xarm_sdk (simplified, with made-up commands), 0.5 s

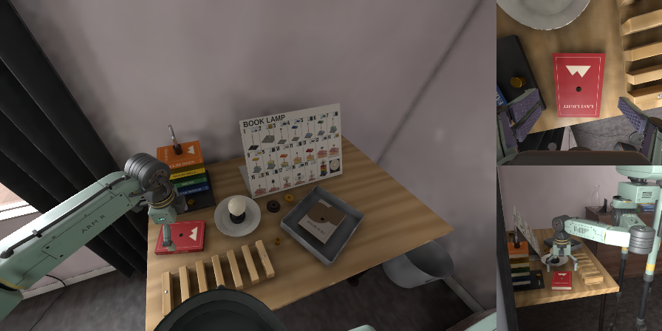R 582 80 73, 0 0 -100, -97 26 0, 120. Base. Head -20 44. Camera 234 -27 621, 68 -24 -70, -33 -94 0
arm.set_servo_cartesian([582.0, 80.2, 72.7, 179.9, 0.0, -104.9])
arm.set_gripper_position(850)
base.move(0.0, 0.0, 0.0)
head.move(-19.5, 44.1)

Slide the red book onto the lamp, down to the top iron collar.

arm.set_servo_cartesian([582.2, 79.8, 59.5, 180.1, 0.1, -104.9])
base.move(-0.2, -0.1, 0.0)
head.move(-19.5, 44.0)
